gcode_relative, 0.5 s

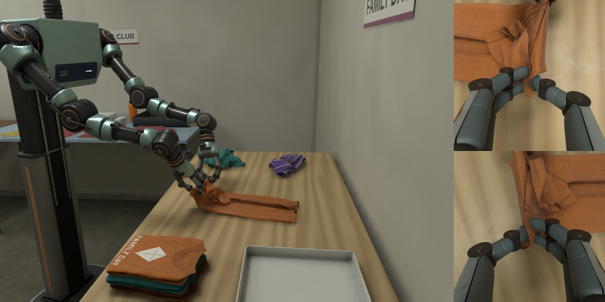R 634 -62 74, 20 45 -87, 98 -9 18, 0, tips 0 -7 142, 12 9 145, -12 10 145. L 639 63 73, 20 -44 -87, -98 -10 -18, 1, tips 0 8 143, 12 -9 146, -12 -11 146. Base. Camera 1145 -1145 565, -32 90 -28, 94 33 -3

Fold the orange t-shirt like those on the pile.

T1 G91 G1 X13.2 Y0.0 Z23.2 A4.6 B0.0 C0.0 S0.0
T2 G91 G1 X13.9 Y-0.2 Z23.1 A-4.8 B-0.2 C0.0 S0.0
